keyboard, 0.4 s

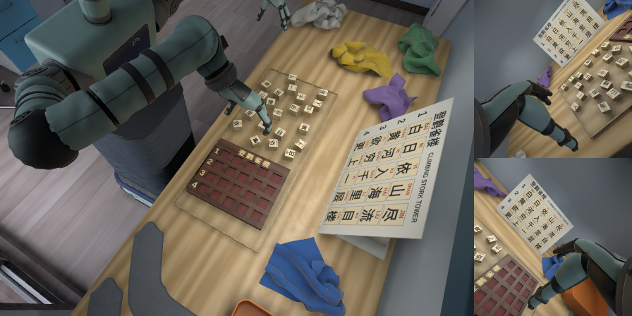R 19 496 372, 0 100 0, 88 0 -48, 81, tips 13 -10 103, 18 89 104, 3 90 105. L 114 579 837, 0 100 0, -88 0 48, 78, tips 13 10 103, 16 -89 104, 3 -72 103. Base. Camera 1580, -1 87 48, 100 1 0

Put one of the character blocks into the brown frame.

L> x18 index -1 0 0 middle 1 16 -28
